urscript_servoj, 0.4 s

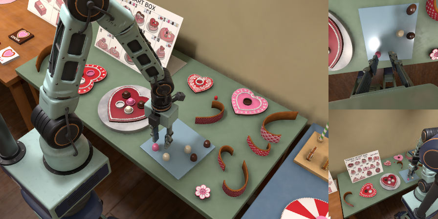R joints 9 19 -16 139 14 24 -43, 315 -126 77, 0 1 -100, 10 -99 -1, 38. Torso joints 418. Base. Camera -253 -627 1074, 51 44 -74, 65 -76 -1
servoj([0.1650, 0.3239, -0.2783, 2.4235, 0.2389, 0.4206, -0.7493])
rq_move(184)
set_torso([0.418])
set_base([0.000, 0.000, 0.0000])

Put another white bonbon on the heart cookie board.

servoj([0.2553, 0.3455, -0.2862, 2.4233, 0.2443, 0.3948, -0.8293])
